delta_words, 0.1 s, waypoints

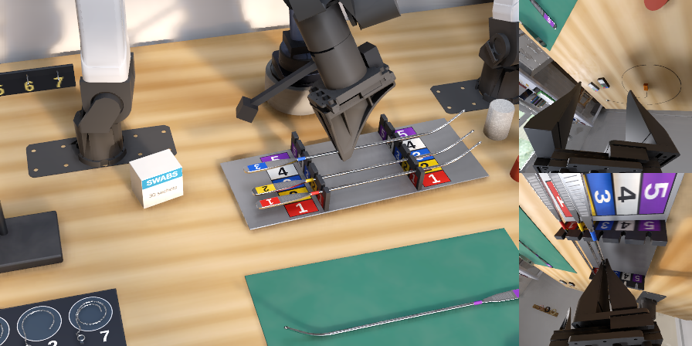R 130 742 857, 44 88 -19, -30 35 89, 3. L 450 679 802, 13 86 -50, 58 34 74, 75. Camera 785, 2 67 74, 100 -3 0

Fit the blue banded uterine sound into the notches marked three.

R down 3 away 1 tipaway 0 close 3 L right 0
